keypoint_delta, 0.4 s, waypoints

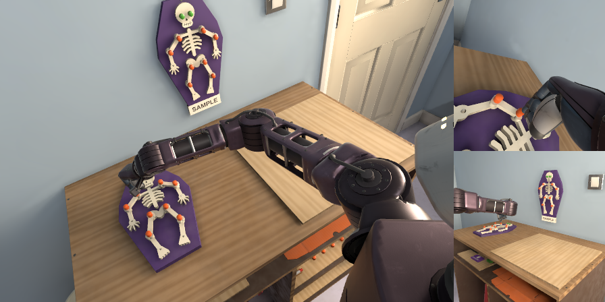R -354 587 479, -16 99 3, -88 -16 45, 0, tips 18 37 68, 14 40 105, 5 37 62, -8 34 56, -19 33 51. Base. Camera 640, -9 69 72, 99 13 0

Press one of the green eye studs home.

R498493554501500500501500500t500501500i500500500m500500501r500500500l500500500 B500500500
